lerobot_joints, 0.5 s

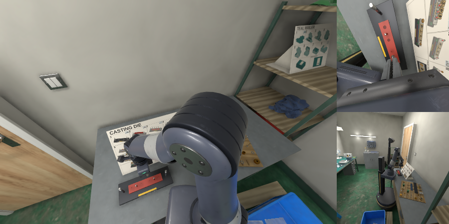R joints -65 28 108 4 51 -58, 191 310 146, -10 -7 -99, 86 49 -12, 4. Torso joints 537. Base. Head 9 45. Camera 21 167 765, 70 11 -71, 16 -99 0
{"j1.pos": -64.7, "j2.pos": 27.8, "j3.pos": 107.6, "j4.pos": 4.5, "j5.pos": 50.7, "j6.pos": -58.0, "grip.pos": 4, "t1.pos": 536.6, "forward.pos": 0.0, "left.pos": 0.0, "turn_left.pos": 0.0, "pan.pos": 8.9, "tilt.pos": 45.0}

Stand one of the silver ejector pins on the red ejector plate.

{"j1.pos": -76.1, "j2.pos": 40.3, "j3.pos": 97.9, "j4.pos": 7.9, "j5.pos": 47.7, "j6.pos": -49.0, "grip.pos": 0, "t1.pos": 536.6, "forward.pos": -0.1, "left.pos": 0.0, "turn_left.pos": 0.0, "pan.pos": 9.0, "tilt.pos": 45.0}
